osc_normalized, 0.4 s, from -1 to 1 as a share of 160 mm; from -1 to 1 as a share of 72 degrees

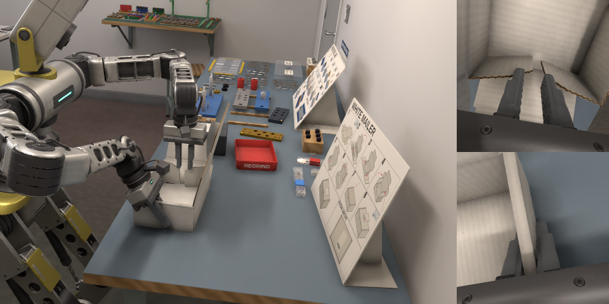R 427 -160 26, 55 0 -83, -1 -100 0, 9. L 425 54 76, 2 -1 -100, -100 2 -2, 21. Base. Camera 654 -1108 677, -8 90 -43, 99 12 7

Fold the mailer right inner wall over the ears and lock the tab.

[-0.008, 0.028, 0.050, 0.000, 0.000, 0.000, 1.00, -0.009, -0.033, 0.197, 0.003, 0.002, 0.000, 0.80, 0.000, 0.000, 0.000]
